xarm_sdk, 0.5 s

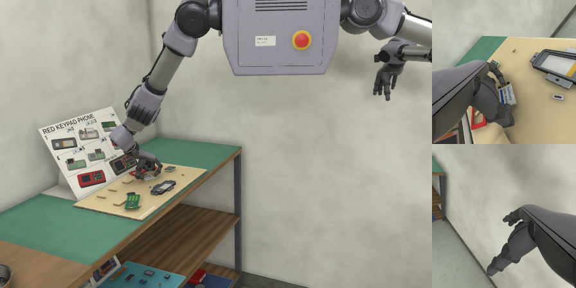R 456 -444 344, 0 0 -100, 100 0 0, 96, tips 15 -12 123, 26 105 124, 5 106 125, -16 106 122, -40 102 103. L 432 480 13, 0 0 -100, -74 68 0, 29, tips 15 -16 109, 24 -77 110, 5 -43 71, -11 -40 63, -27 -38 57. Base. Camera -1131 97 648, 95 6 -30, 6 -100 -2
right.set_servo_cartesian([456.5, -444.2, 344.4, -180.0, 0.0, 90.0])
right.set_gripper_position(850)
right.move_thumb(15.0, -12.0, 123.1)
right.move_index(25.9, 105.4, 124.4)
right.move_middle(5.0, 106.3, 125.3)
right.move_ring(-16.1, 106.2, 121.7)
right.move_little(-39.7, 102.0, 103.2)
left.set_servo_cartesian([431.8, 480.3, 13.0, 180.0, 0.0, -132.5])
left.set_gripper_position(256)
left.move_thumb(15.0, -16.1, 109.0)
left.move_index(23.6, -76.5, 109.9)
left.move_middle(5.0, -43.4, 70.6)
left.move_ring(-11.4, -40.0, 62.9)
left.move_little(-27.1, -37.7, 56.8)
base.move(0.0, 0.0, 0.0)

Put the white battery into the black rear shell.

right.set_servo_cartesian([456.4, -444.1, 344.4, -180.0, 0.0, 90.0])
left.set_servo_cartesian([420.5, 469.8, 29.0, 179.7, -0.1, -107.7])
left.set_gripper_position(127)
left.move_thumb(16.0, -24.4, 106.8)
left.move_index(22.6, -68.4, 107.1)
left.move_middle(5.0, -43.5, 64.8)
left.move_ring(-11.4, -41.2, 59.1)
left.move_little(-27.1, -38.2, 53.9)
